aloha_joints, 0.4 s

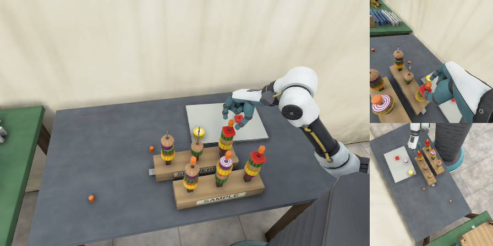R joints 0 7 132 5 -91 31, 416 -236 241, 13 26 -96, 94 -35 3, 20, tips 15 22 124, 15 72 125, 7 44 71, -10 40 63, -22 40 57. Torso joints 450. Base. Camera 327 265 791, 29 -58 -76, -87 -48 4
[0.006, 0.124, 2.312, 0.088, -1.583, 0.534, 0.21, 0.015, 0.022, 0.124, 0.015, 0.072, 0.125, 0.007, 0.044, 0.071, -0.010, 0.040, 0.063, -0.022, 0.040, 0.057, 0.450, 0.000, 0.000, 0.000]

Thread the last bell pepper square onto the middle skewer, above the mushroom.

[-0.079, 0.348, 2.308, 0.171, -1.471, 0.807, 0.31, 0.015, 0.016, 0.125, 0.015, 0.078, 0.125, 0.007, 0.044, 0.074, -0.010, 0.041, 0.065, -0.021, 0.040, 0.058, 0.450, 0.000, 0.000, 0.000]
